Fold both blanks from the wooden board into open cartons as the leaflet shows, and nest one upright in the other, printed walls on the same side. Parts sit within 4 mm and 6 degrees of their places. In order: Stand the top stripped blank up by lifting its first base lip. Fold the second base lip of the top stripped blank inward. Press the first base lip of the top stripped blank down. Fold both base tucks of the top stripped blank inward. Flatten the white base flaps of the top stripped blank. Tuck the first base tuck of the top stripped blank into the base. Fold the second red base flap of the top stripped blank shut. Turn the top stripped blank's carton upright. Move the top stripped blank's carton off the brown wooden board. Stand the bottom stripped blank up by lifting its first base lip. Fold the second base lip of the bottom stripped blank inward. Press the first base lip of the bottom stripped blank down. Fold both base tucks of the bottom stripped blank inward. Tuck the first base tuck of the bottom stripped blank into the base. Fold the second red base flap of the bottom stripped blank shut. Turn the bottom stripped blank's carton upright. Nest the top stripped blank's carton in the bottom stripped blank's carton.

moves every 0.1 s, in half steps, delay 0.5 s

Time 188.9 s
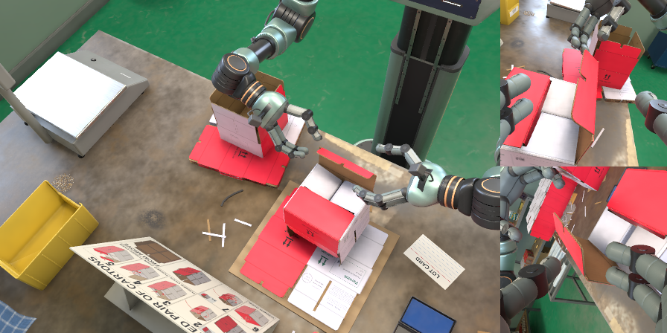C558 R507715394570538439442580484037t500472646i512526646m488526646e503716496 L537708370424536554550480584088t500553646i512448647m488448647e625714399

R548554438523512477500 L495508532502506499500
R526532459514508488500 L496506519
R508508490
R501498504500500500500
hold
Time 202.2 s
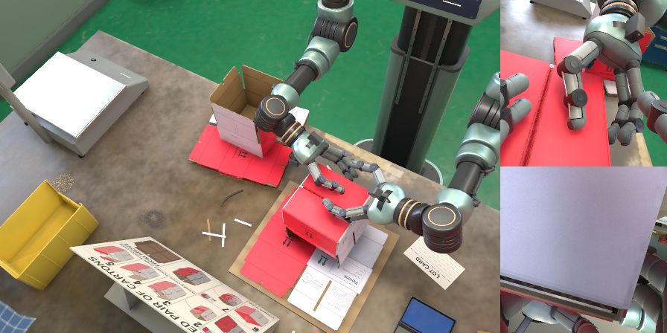C558 R526738380569536437553533578039t500471645i512527646m488527646e529719483 L524727371431535563557474578090t500554646i512448647m488447647e608713401

R503482512t500510500i500490500m500491500 L520486487502500499500t500490500i500510500m500509500
R495484525494494509500t500504500i500497500m500497500 L521484481506496491500t500488500i500511500m500511500
R483492540487488516500t500514495i500489497m500489497 L521484477513490484500i500511500m500511500
R474496548483486518500t500503500i500497500m500498500 L518486481518488481500t500494500i500512500m500511500
R471496548482486519500t500503501i500496501m500497501 L520488482517486479500t500496500i500512500m500512500
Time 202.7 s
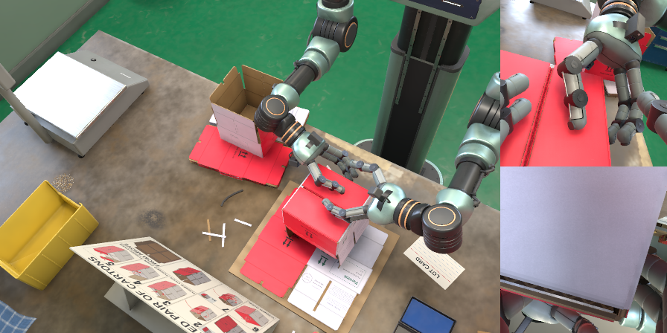C558 R526738380569536437553533578038t500472645i512527646m488527646e529719483 L524727371431535563557474578090t500554646i512448647m488447647e608713401

R471496540482486519500m500499502 L518492488517486479500t500496500i500512500m500512500
R471496536483484521500t500504499i500496499m500496499 L521496488519486478500t500490500i500512500m500512500
R474496529484484520500t500517493i500486495m500486495 L519500490520486480500t500488500i500513500m500513500
R473496525482484519500t500499500i500499500m500499500 L517504489520484480500t500488500i500513500m500513500
R472500519482486519500 L513510491519486478500t500487500i500506500m500506500
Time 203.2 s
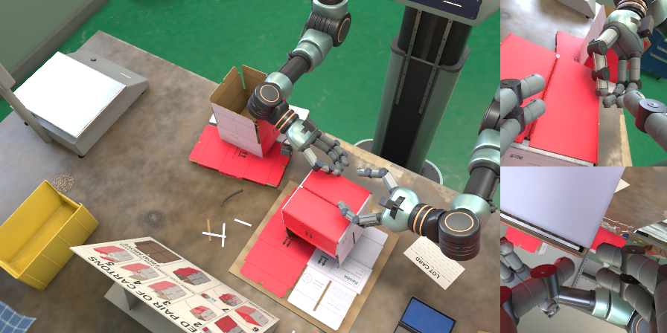C558 R522736389570538439542546578018t500483644i512518646m488518645e526719489 L529724365431537562548459578063t500542646i512462647m488462647e612712396

R473502513482486519500t500491504 L513512494519486478500t500488500i500505500m500506500
R472504509482484519500 L509516492519484478500t500491497i500508497m500508497
R472508504482484519500 L508520490518484481500t500496500i500502500m500503500
R472512497482486519500 L505524489518484481500t500492497i500506498m500506498
R471514493483486518500 L504528488518484481500t500485494i500510496m500510496
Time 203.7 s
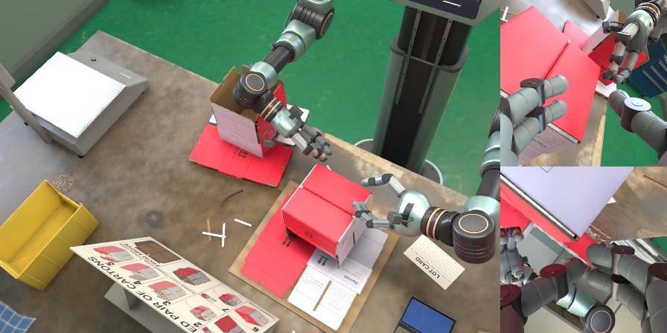C558 R514735397571542443520565573006t500489643i512512645m488512645e515718497 L534724361430540559526438574031t500528646i512481647m488480647e617712394

R471514488482486519500 L501530487518484481500t500501501i500498501m500498501
R473518484482486519500 L500530486517484479500t500506503
R472520480482486519500 L500532486519484478500
R475520476482486517500 L500534486518484481500
R475522473483484518500 L502536484518484481500m500499500
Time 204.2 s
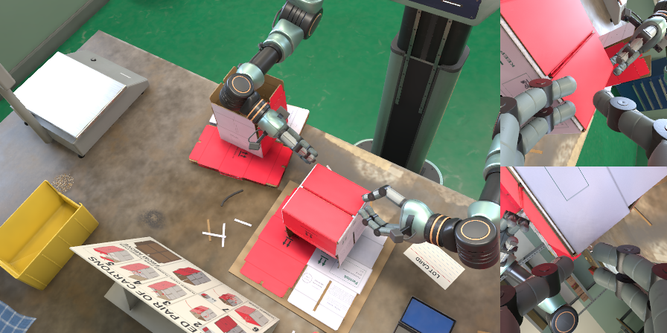C558 R506738397571545445497579562016t500483646i512516646m488516646e508717497 L536730358430544556502422563010t500514644i512487645m488487646e618711393

R476520470482484519500 L505536485518482481500
R477516465480486518500 L508534487517482479500
R481514467482488517500 L511532491516484480500
R490508481490492511500 L508518497510490489500
hold
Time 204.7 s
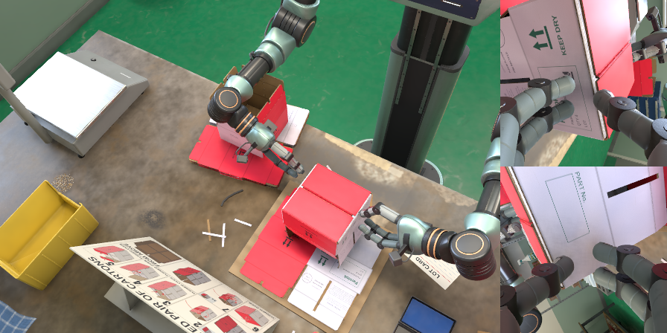C558 R498744392570548447476586545016t500483646i512516646m488516646e503716489 L536740354430547554478414546015t500517646i512485647m488485647e617710391

L502498503500500500500
hold
R501498502
L498498501
R506498494498502501500 L491498504
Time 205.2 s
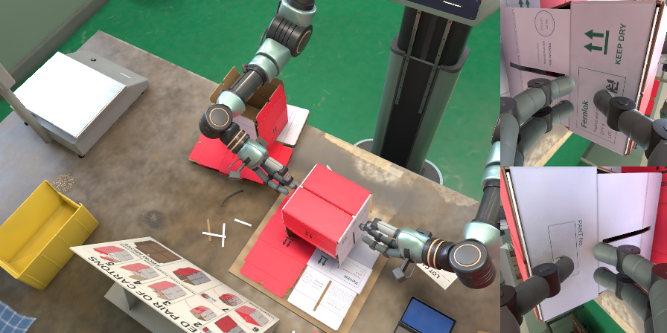C558 R493748384570550449460587530016t500483646i512516646m488516646e500713478 L537748351431550552460413530016t500517646i512484647m488484647e616709390

R512498490 L482496509
R515498490 L483496514
R513492491 L487494513
R510470493498500497500 L494472509502500503500
R507448496496498493500t500497501 L497450507504498507500
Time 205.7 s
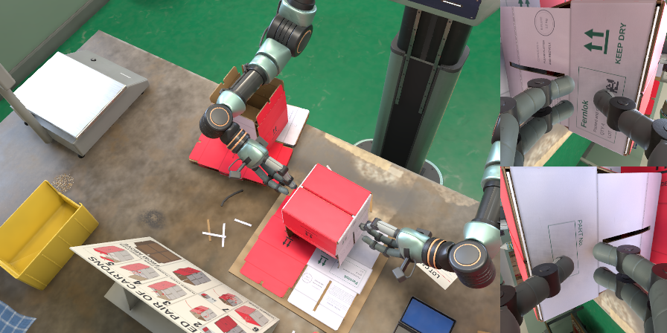C558 R493748384569550448460587530016t500483646i512516646m488516646e500713478 L537748351431550552460413530016t500517646i512484647m488484647e616709390

R504438495491496487500t500494502 L499438506509496513500t500505502
R504438495487496480500t500493502 L501440509515496519500t500506502
R504444495482494476500t500492503 L498442508518496524500t500507503
R506450494481494474500t500491503 L498450508519496528500t500508503
R507456493480496473500t500490503 L497456509519498528500t500509503
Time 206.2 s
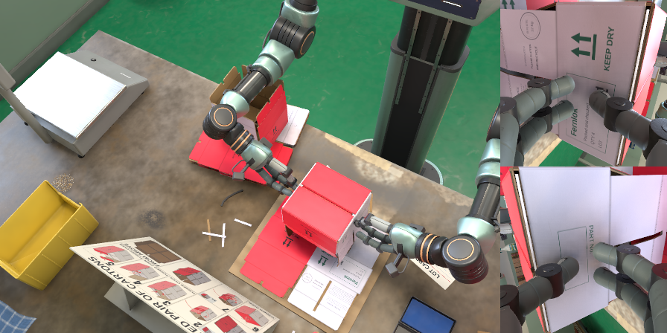C558 R495744381570548447461587529011t500488644i512516646m488516646e501714477 L533743353430549552461413529012t500513644i512484647m488484647e614710391

R507462493481498472500t500489503 L496462508519498528500t500510504
R507464493481498472500t500489504 L494466509519498528500t500511504
R510466493480498473500t500490504 L492470510519498528500t500511504
R509470496481498472500t500490504 L494470509519498528500t500511503
R508474497479498475500 L496472508514500529500t500510503
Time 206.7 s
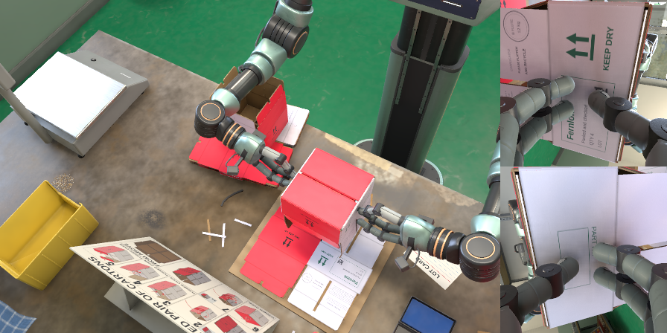C558 R495729380579527445478596515012t500487644i512516646m488516646e497712476 L534729354420526554478404515011t500512644i512484647m488484647e619710391

R509482499469498496500 L497484509491502530500
R511492502458500520500t500501500 L498492511464502533500t500500501m500498501
R513498506440500537500t500506498i500503502m500503502 L500496514443500540500t500494498i500497501m500497501
R514500507428500547500t500507498i500504502m500504502 L501500516430500546500t500493498i500496502m500496502
R514502507416500555500t500505498i500505502 L503504515416500555500i500495502m500495502
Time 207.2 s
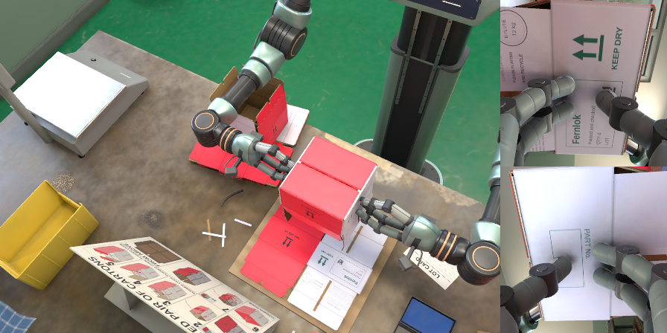C558 R495720379583495445504600497018t500479647i512514646m488515646e496711474 L533720354417495555504400498018t500521646i512485646m488485646e620711391

R513504506411498558500i500506503m500505503 L502506513411502561500t500497499i500494502m500494502
R512508504408498560500i500506503m500506503 L502508513409502562500i500494502m500494502
R511508502407498559500i500507503 L498508511410500559500i500494503m500494503
R510510501405498560500 L497510509406500561500i500494503m500494503
R509510499408498560500m500506502 L496510508408502560500i500493503m500494503
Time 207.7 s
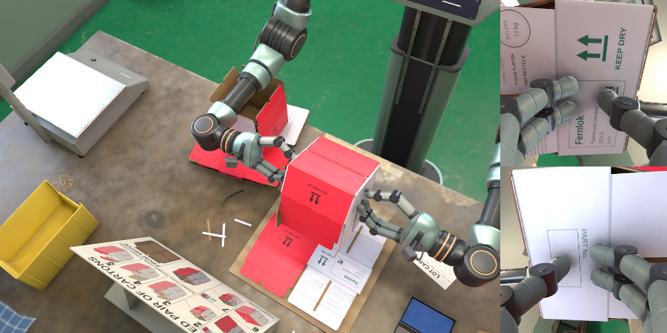C558 R496719381586492449478583449015t500481646i512513645m488513645e496710472 L534719356420492559538417540015t500519646i512487645m488487645e619710391

R508508497410498559500i500507502 L493508507410502559500m500494502
R508508495410498559500 L492508505408502560500m500494502
R506508491410500559500i500507503m500506503 L489508502408502560500
R505506489410500559500 L488508500410502559500
R505502489416498555500i500507503 L488504500418502554500
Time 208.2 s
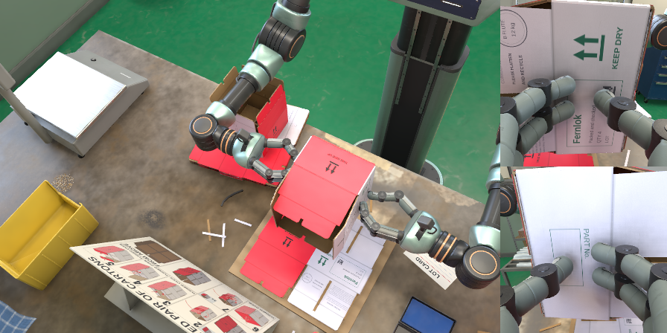C558 R497723382589501453454496412015t500482645i512514646m488515646e495709471 L536723357422501563563504578015t500517645i512485646m488485646e619710390

R504502488425498549500 L487502499425502549500i500494502m500494502
R505500489438498541500 L488500500438500541500
R506498491452500532500 L489498502452500532500
R508498495472500519500 L491496504470500520500i500494503
Rm500505502 L492496505
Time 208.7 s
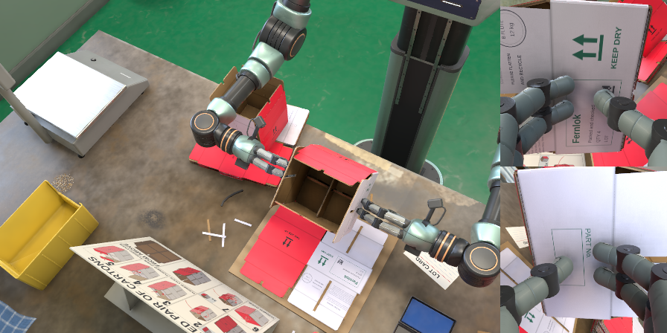C558 R496726381585509449481414453017t500482645i512516647m488516647e495710473 L535726355420509559536586536016t500517645i512484646m488484646e619710391

Li500494503
hold
R508502495501498504500 L492502505498500497500m500494502
R504524488506498513500m500505501 L490524499491500489500
R499548484513500523500 L486548493484500479500
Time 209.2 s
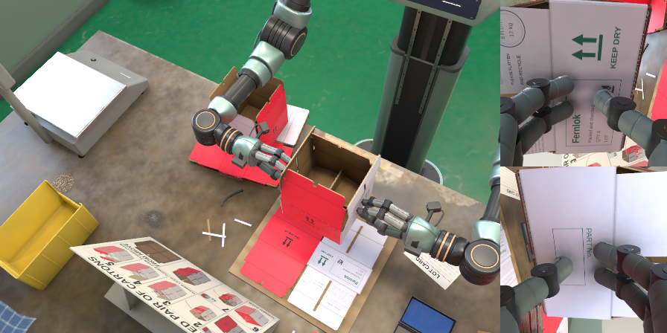C558 R495727380583510445508401494017t500482645i512516647m488516647e496711474 L534726354417510555509599495016t500517645i512484646m488484646e620711392

R495560482516500528500i500506501 L483560489481498474500
R493560483517498530500 L482560490480498473500
R493562483520498530500m500505502 L483562492480498470500
R493562486519500528500i500507502 L484560494480498473500
R496560486517500530500 L487560494480498473500
